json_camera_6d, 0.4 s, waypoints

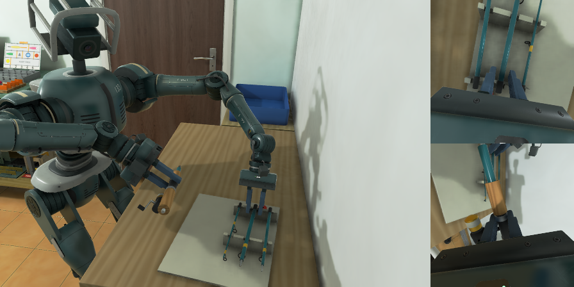R -106 101 853, 81 57 15, 59 -77 -24, 21. L 122 207 1048, -12 99 3, -97 -13 23, 27. Base. Camera 699, 3 -90 -44
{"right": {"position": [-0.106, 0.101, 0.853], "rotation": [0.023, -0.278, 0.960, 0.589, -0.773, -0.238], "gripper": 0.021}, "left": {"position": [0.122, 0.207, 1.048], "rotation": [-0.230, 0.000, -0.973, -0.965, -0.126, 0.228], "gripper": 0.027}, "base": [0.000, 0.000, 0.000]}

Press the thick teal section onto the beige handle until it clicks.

{"right": {"position": [-0.107, 0.101, 0.852], "rotation": [0.023, -0.275, 0.961, 0.588, -0.774, -0.235], "gripper": 0.000}, "left": {"position": [0.120, 0.220, 1.048], "rotation": [-0.231, -0.005, -0.973, -0.966, -0.119, 0.230], "gripper": 0.027}, "base": [0.000, 0.000, 0.000]}
